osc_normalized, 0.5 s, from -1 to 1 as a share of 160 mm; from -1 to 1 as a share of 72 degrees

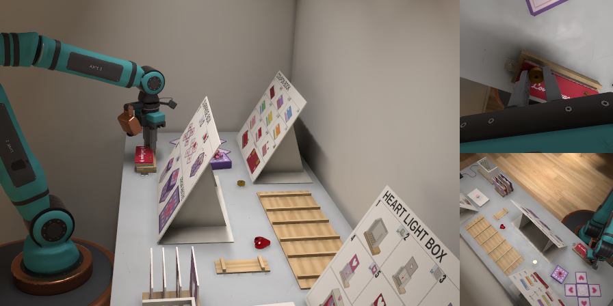R 412 47 47, 0 0 -100, 39 -92 0, 22. Base. Camera -43 -1736 727, 36 86 -36, 93 -37 3

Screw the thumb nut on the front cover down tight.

[-0.003, 0.002, -0.001, 0.004, -0.004, 0.028, 0.39, 0.000, 0.000, 0.000]
